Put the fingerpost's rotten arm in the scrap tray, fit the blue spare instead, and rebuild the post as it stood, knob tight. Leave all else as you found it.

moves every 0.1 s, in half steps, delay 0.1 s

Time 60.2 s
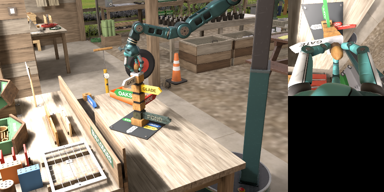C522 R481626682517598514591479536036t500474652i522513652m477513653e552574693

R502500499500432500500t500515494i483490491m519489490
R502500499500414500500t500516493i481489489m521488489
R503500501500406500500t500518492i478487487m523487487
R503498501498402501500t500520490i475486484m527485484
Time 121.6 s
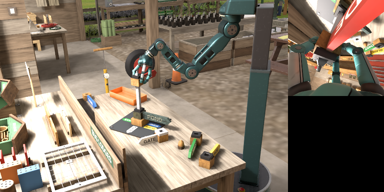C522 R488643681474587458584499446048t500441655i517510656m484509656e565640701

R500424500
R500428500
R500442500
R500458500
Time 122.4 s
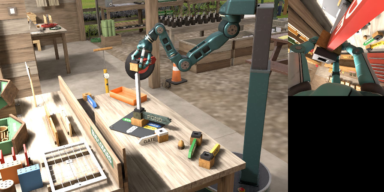C522 R488622680473587458584500446048t500441655i517510656m484509656e554627700

R507488491500494500500
R514480481502484499500
R525486466502474499500
R537500453501464497500
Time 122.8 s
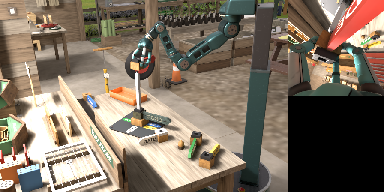C522 R490619678477587456588500453048t500441655i517510656m484509656e553626699

R550520443501458497500
R560538439499454498500
R566554439499456498500
R569566442502458499500
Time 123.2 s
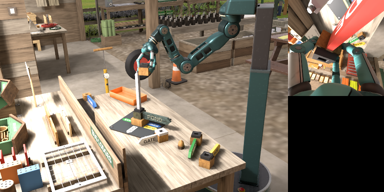C522 R502625665493587451599499483048t500441655i517510656m484509656e556630696

R571576446502462499500
R571582452500468500500
R572586458499474498500
R569588464499478498500
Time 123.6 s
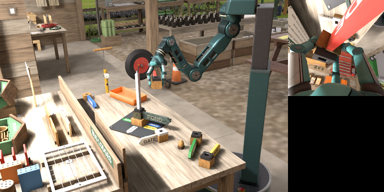C522 R518643653506587452600498510048t500441655i517510656m484509656e569642694

R567592469500482500500
R567596473502486499500
R565598478502490499500
R563598481500492500500
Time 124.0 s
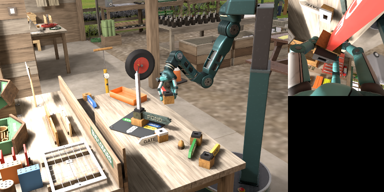C522 R533663647513588454597497522048t500441655i517510656m484509656e587654694

R561600484500496500500
R560602489
R559604491
R556602495502502499500
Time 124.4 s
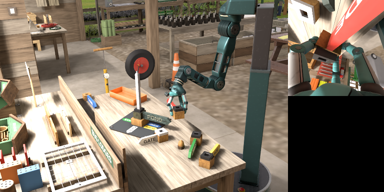C522 R546686643515588454597497525048t500441655i517510656m484509656e606662700

R549594498502506499500
R539584500
R524568501500504500500
R512550502
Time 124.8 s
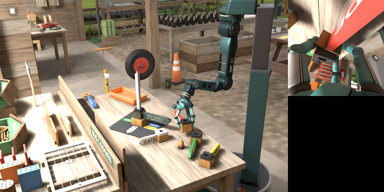C522 R556706643514588454597496522048t500441655i517510656m484509656e620664706

R503534501
R500522500
R498510501
R500502500
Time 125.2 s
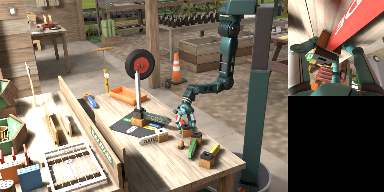C522 R557713643514588454598496522048t500441655i517510656m484509656e622664707

hold
hold
Rt500506500i503502498m498501498
Rt500481497i508505499m492505499
Rt500474494i508505499
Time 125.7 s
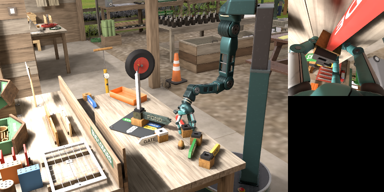C522 R557713643514588454598496522050t500440655i518510655m483510655e622664707

Rt500471492i508505498m492505498
Rt500487497i498499497m500500497
R500502500t500498501i495497498m503498498
Rt500506503m505497499
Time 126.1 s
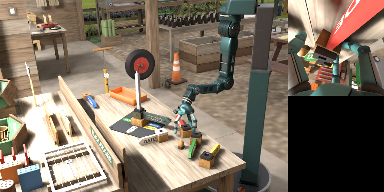C522 R556713643514588454598496522078t500412649i524514653m477513653e622664707

Rt500507503i496498500
hold
Rt500503501
hold
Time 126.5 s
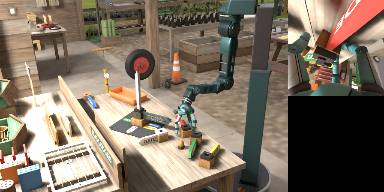C522 R557713643514588454598496522066t500420652i519511653m481511652e622664707

hold
R503488507
R503476514
R501466519
R497458520499502498500
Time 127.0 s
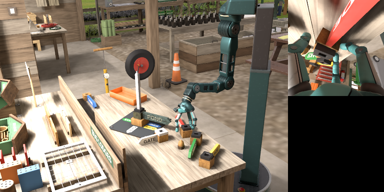C522 R557711644513588454598496521066t500420652i519511652m481511652e623664708

R498448516493510494500
R500442506483520490500
R505444485465538477500
R504446466451554468500
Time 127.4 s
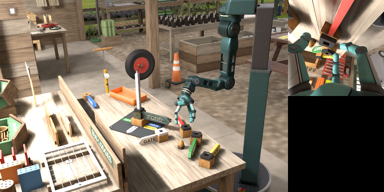C522 R557698647513582445599492511066t500420652i519511652m481511652e624664708

R494448459446562463500
R484450461444562462500
R473450470443562460500
R466450479443562460500
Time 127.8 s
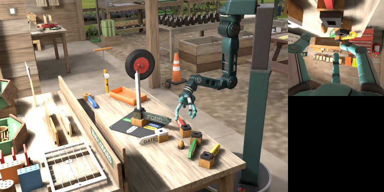C522 R555687638501555417592467479066t500420652i519511652m481511652e629664710

R457450489441562461500
R450452499441560461500
R442458510441560461500
R437462521439560462500
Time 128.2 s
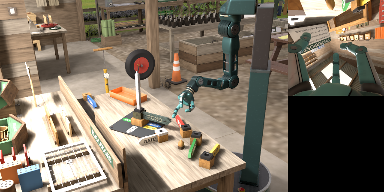C522 R544674636466516407558426466066t500420652i519511652m481511652e632664712

R437468532439560462500
R436474539438558463500
R437484547438558464500
R440490554438558464500
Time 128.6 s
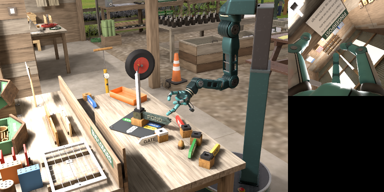C522 R529667644430492429522403489066t500420652i519511652m481511652e632664712

R444500559436558463500
R446508563435558466500
R451516565435556466500
R457524565433556467500
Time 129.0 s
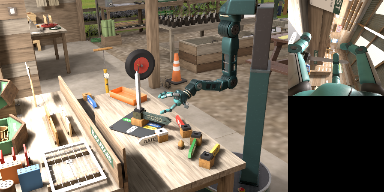C522 R517667656407489465502403526066t500420652i519511652m481511652e629664711

R463532562433558469500
R469536556433556469500
R473540550432556471500
R475544545431556472500
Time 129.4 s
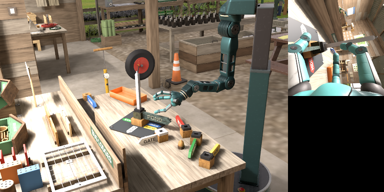C522 R508675672401509513503432573066t500420652i519511652m481511652e624664708

R477546535429556474500
R476546527430558476500
R473544519431556478500
R470540512434552481500
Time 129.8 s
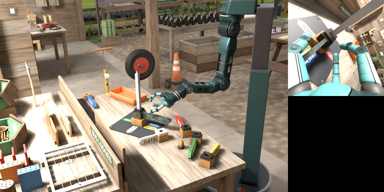C522 R503686680418541540531474591066t500420652i519511652m481511652e616664704

R469534508450542488500
R473526509467528492500
R485514506483512496500
hold
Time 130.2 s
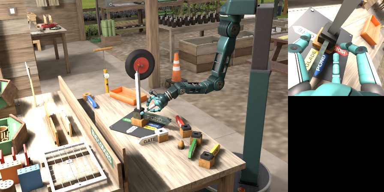C522 R497693682433560543553498585066t500420652i519511652m481511652e605662699

R500500500
hold
R498502501
R490508506
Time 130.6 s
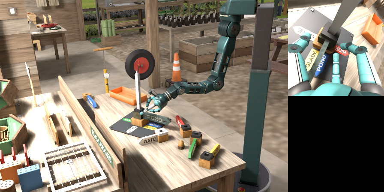C522 R497694682434562542554500584066t500420652i519511652m481511652e605662699

R481516512
R476522516
R476524516
R476522516
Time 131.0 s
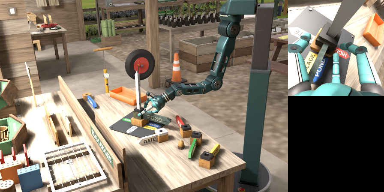C522 R493697684434562542554500584066t500420652i519511652m481511652e602661699

R477520513
R480516508
R483512500
R491508499
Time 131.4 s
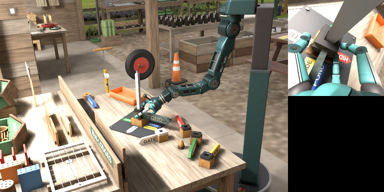C522 R488702687434562542554500584066t500420652i519511652m481511652e598660699

hold
Rm498501501
hold
Rt500511501i493496500
Rt500532503m499501500
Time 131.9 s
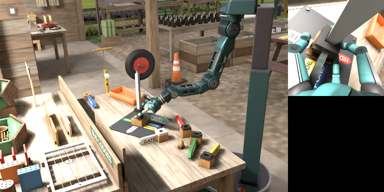C522 R487702687434562542554500584065t500421652i519511652m482510652e597659699

Rt500534503m508495500
Rt500531499i494497499
Rt500534497i492495498
Rt500534496i488493495m507496499
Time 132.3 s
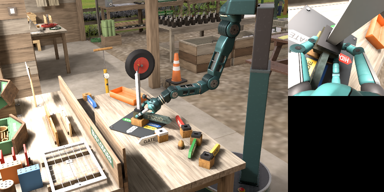C522 R487702686434562542553500585048t500440655i516509654m484509654e597659699

Rt500534496i485491493
R500502504498502501500i483490490
hold
Ri482490490
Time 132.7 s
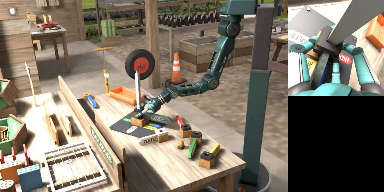C522 R487702686434562542554500584047t500441655i515509654m484509655e597659699

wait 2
R500484504
R500464504
R500440504i496498497
R499424503i494497495
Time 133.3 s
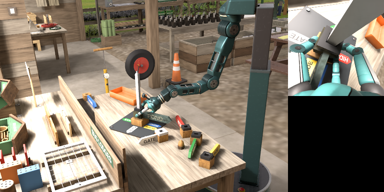C522 R487699686435563542554499584047t500441655i515509654m484509655e597659699

R499418503i493496495
R499418503i489494493
R499420503i486492492
R499418503i483490491
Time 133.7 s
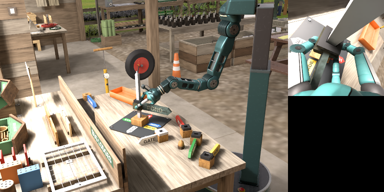C522 R487686686435563542554500584048t500441655i516509653m484509655e596659698

R499418503
R499416503
R499420503
R499420503
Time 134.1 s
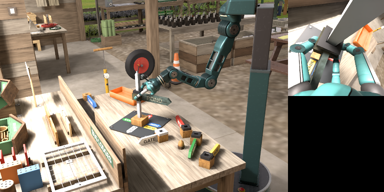C522 R487668686434563542554500584047t500441655i515509653m484509655e592657697

R499420503
R499420503
R499422503
R499420503
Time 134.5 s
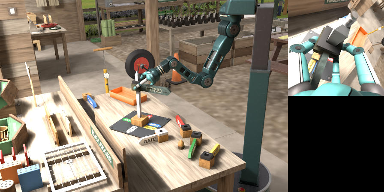C522 R487652686434563542554500584047t500441655i515509653m484509655e586654695

R499420503
R499422503
R499422503
R499424503
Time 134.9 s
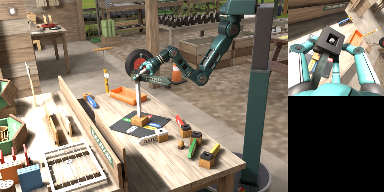C522 R487637686434562542554500584047t500441655i515509653m484509655e577649692

R499436503
R499454503
R501474502
hold
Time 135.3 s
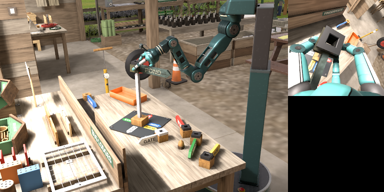C522 R487623687434562542554500584047t500441655i515509653m483510656e570642689

hold
R502498499
hold
hold
R503486507
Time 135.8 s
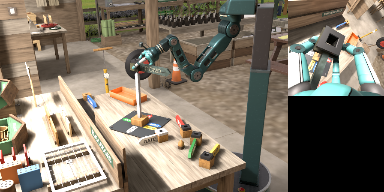C522 R487622687434562543554500584047t500441655i515509653m483510656e569642689

R507474517499502498500
R513480533499506498500
R518498551499508498500
R522520565499510498500
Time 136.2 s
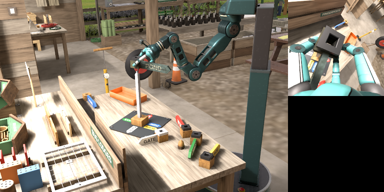C522 R488619689435562543555500583047t500441655i515509653m484510656e567640690

R524538575497510499500
R525554583497512499500
R526566586499514498500
R525576585499512498500
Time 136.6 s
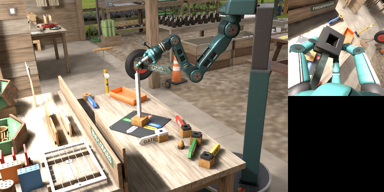C522 R493627707439563548562500578047t500441655i515509653m483510656e573647699

R523582584499512498500
R519586581499510498500
R518590577499510498500
R518592572499510498500
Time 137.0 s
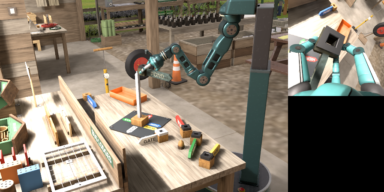C522 R498642723444564552568500573047t500441655i515509653m483510656e587656708

R517594569500508500500
R513596566500508500500
R513600564499508498500
R511602560497506499500
